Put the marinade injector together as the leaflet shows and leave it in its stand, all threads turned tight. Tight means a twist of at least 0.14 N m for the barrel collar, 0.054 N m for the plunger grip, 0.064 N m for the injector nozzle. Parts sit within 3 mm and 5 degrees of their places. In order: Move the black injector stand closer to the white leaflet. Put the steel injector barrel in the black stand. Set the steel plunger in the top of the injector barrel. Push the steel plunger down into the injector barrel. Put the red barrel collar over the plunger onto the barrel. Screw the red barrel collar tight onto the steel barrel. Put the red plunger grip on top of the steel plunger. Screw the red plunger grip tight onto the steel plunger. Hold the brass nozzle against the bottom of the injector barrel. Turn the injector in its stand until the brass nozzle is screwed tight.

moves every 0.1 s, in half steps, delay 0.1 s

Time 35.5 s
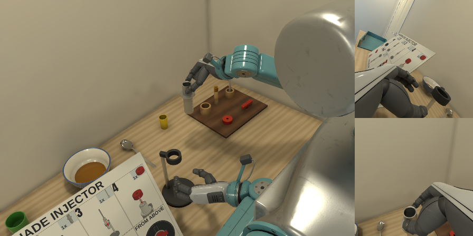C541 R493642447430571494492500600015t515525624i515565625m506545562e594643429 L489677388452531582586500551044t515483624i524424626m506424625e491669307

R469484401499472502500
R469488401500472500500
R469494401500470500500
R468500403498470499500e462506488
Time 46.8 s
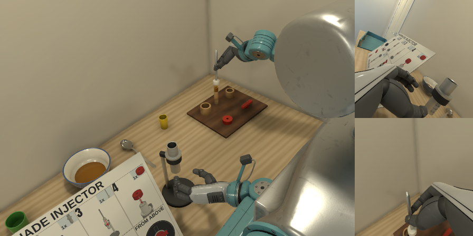C541 R518651486430571508519509598000t515537624i516556625m507544564e612637432 L489677388452531582586500551044t515483624i524424626m506424625e490669307

R453470412494474501500
R453474409494476501500e483498504
R453474409494476501500
R453476409494476501500
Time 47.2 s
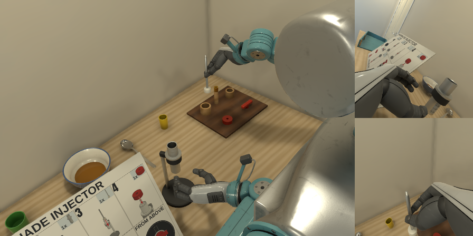C541 R508645466429570492502512599000t515537624i516556625m507545562e608637432 L489677388452531582586500551044t515483624i524424626m506424625e490669307

R453480409494476501500
R451482408494476501500
R451484408496476500500
R452488407494476499500e451502500
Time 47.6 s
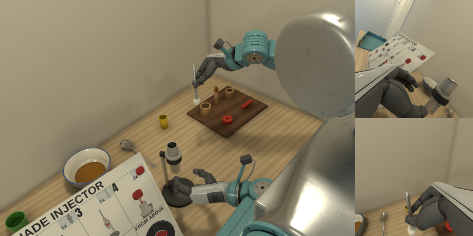C541 R498641446432570478485516598000t515537624i516556625m507545562e599639432 L489677388452531582586500551044t515483624i524424626m506424625e491669307

R452490407494476499500
R451494408496476500500
R452496407496476500500
R452500407494476499500
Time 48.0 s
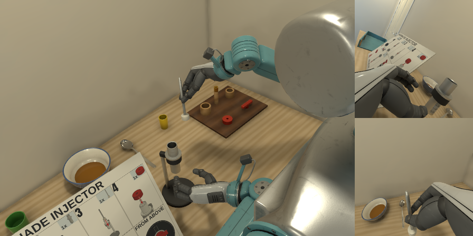C541 R488639426437569464468519593000t515537624i516556625m507545562e588640431 L489677388452531582586500551044t515483624i524424626m506424625e491669307

R453504409495476497500
R459506425497480498500
R470506446497486501500e469500490
R486504473e486498496
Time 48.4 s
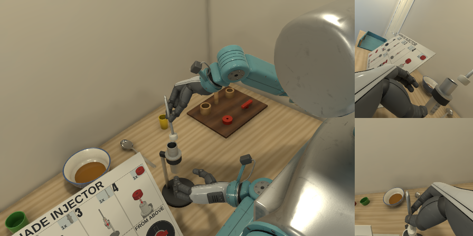C541 R480640410444569454456522587000t515537624i516556625m507545562e577641428 L489677388452531582586500551044t515483624i524424626m506424625e491669307

R496502491
R500500500500498500500
hold
hold
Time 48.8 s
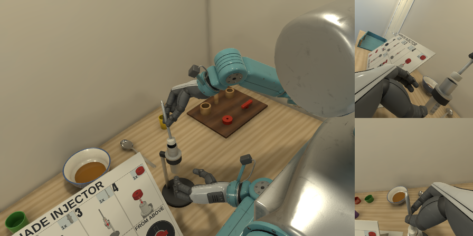C541 R479641408445569453454522586000t515537624i516556625m507545562e577641428 L489677388452531582586500551044t515483624i524424626m506424625e491669307

hold
hold
R502500501
hold
